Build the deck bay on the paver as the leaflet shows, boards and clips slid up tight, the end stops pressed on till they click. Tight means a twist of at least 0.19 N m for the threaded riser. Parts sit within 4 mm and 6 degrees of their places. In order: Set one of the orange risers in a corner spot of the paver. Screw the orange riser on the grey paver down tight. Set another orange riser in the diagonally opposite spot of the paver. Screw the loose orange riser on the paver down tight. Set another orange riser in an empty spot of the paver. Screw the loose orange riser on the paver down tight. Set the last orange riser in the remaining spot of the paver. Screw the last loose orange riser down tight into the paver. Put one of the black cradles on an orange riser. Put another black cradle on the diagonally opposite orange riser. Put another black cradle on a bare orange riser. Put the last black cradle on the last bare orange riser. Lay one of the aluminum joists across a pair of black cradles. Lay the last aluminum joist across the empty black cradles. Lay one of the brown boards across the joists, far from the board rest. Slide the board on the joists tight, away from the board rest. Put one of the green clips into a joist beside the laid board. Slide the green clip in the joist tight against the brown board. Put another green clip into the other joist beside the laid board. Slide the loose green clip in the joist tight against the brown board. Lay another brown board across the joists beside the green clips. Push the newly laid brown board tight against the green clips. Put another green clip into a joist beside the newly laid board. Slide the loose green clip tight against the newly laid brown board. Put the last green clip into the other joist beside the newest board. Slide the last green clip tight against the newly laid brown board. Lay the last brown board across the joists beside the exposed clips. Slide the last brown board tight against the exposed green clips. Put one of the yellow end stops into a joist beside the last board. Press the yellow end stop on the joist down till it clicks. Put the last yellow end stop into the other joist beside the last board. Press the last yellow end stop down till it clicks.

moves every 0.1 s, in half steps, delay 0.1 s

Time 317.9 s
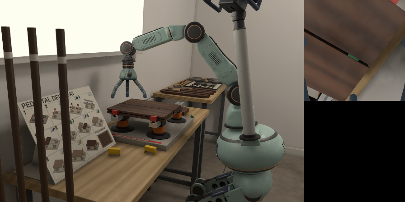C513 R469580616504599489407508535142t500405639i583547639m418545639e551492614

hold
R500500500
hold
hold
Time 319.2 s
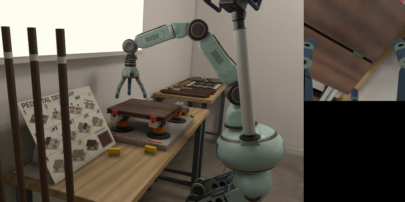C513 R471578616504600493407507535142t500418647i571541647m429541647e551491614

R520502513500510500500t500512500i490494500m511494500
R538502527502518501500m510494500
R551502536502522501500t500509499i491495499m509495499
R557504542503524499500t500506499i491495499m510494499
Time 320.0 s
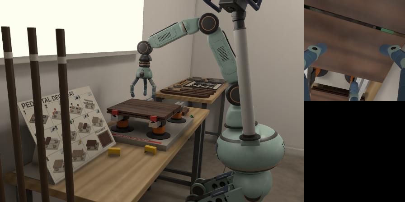C513 R491580630502600494422505563099t500438647i548528647m453527646e568482616

R557504542502526501500t500508500i490494500m511494500
R561504543502526501500t500508500i490494500m511494500
R559504542503526499500t500508500i490494500m510494500
R559504542501526498500t500509500i490494500m505497500
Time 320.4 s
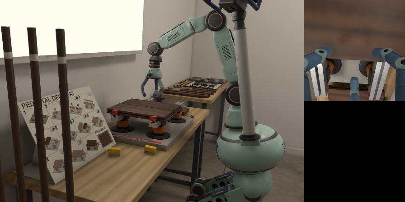C513 R504581640500600495436504577074t500448647i537521647m465520646e577478616

R558504540501526498500t500511500i495498500m504497500
R558504540503526499500t500512500i495498500m503498500
R559504542502526501500t500512500
R557504542500526500500t500507498i488493496m511494497
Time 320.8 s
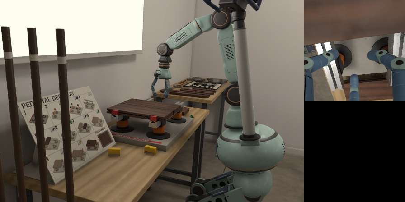C513 R517582649498600495453504588056t500462647i530518647m470517646e584476614

R559506542501526498500t500504500i499499500m501500500
R557504542503526499500t500510497i489493496m511493496
R558504540502526501500t500501501i505503502m496502502
R560504541500528500500m496502501
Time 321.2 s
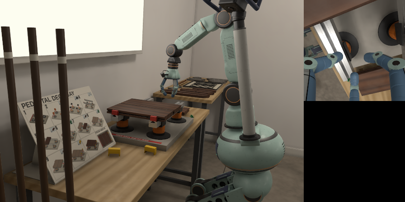C513 R530583658497600496471503596039t500470645i522513644m477513644e588474612

R561504543500528500500i507504502
R558504544503526499500
R559504542501526498500
R560504541500526500500
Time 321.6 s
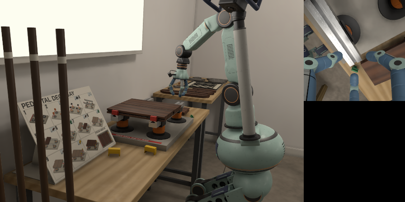C513 R543583668496600496492503600051t500466647i529517647m471517646e590474611

R558506540500526500500
R557508542502526501500
R556512543502526501500
R555518541500526500500
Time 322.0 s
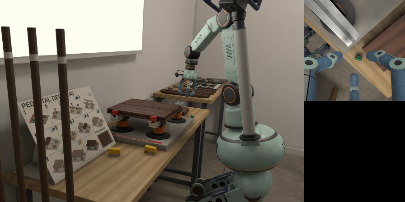C513 R556585677494600497512503599051t500466647i529517647m471517646e589474612

R555528538501524498500
R548540534501522498500
R537550529500518500500
R528560524500514500500
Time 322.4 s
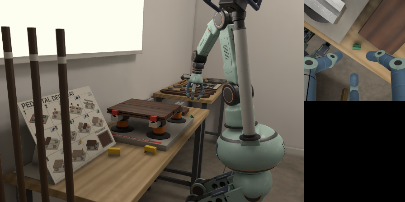C513 R566594684493600498529504596051t500466647i529517647m471517646e586476620

R518564517500510500500
R511566510500506500500
R504560505503504499500
R499550502
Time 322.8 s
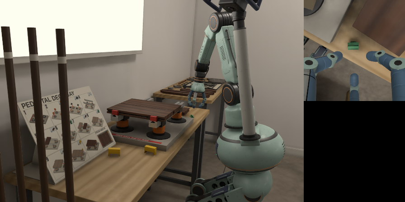C513 R569608687493600498534504594051t500466647i529517647m471517646e583480632

R498528499
R498508499500500500500
hold
hold
R499512497501498494500
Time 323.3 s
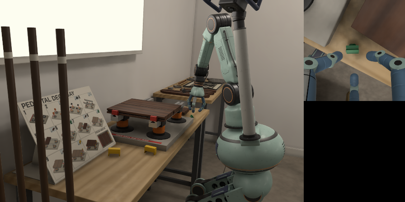C513 R568612687493600498534504594051t500466647i529517647m471517646e582481634

R497524494502496488500
R495532493501496489500
R497534496
R501532498
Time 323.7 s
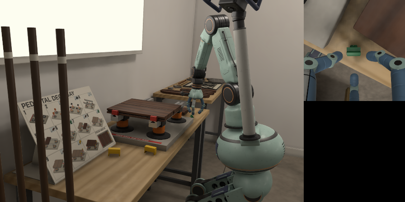C513 R568617686500600499532501595051t500466647i529517647m471517646e579483638

R503526499
R501516498
hold
hold
